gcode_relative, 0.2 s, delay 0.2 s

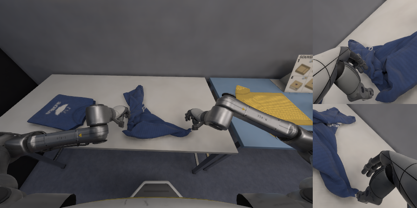R 472 -202 88, 0 1 -100, 98 22 0, 48, tips 14 20 134, 25 83 136, 7 85 135, -11 86 131. L 482 183 101, 0 -1 -100, -97 23 0, 50, tips 13 -18 134, 25 -84 135, 7 -84 135, -11 -85 131. Base. Head 0 48. Camera 133 0 643, 67 0 -75, 0 -100 0

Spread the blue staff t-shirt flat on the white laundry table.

T1 G91 G1 X-5.1 Y-1.0 Z-6.5 A0.1 B0.0 C-0.9 S52.9
T2 G91 G1 X-13.0 Y5.4 Z-9.7 A0.1 B-0.1 C7.2 S49.9
